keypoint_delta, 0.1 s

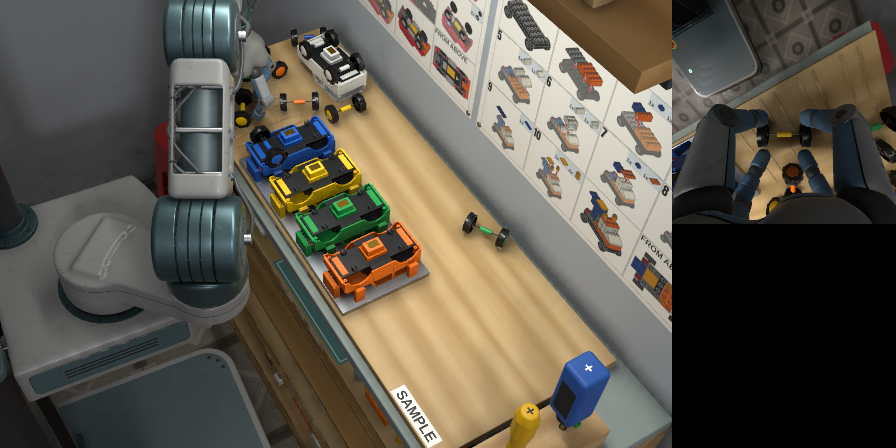R -169 1082 1168, 0 100 0, 70 0 72, 63, tips 0 -41 158, 41 0 158, 0 41 157, -41 0 158. Base. Camera 1135, 0 78 63, 100 0 0

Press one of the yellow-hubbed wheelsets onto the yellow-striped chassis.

R500502500503500504497500497t500500500i500500500m500500500r500500500 B500500500
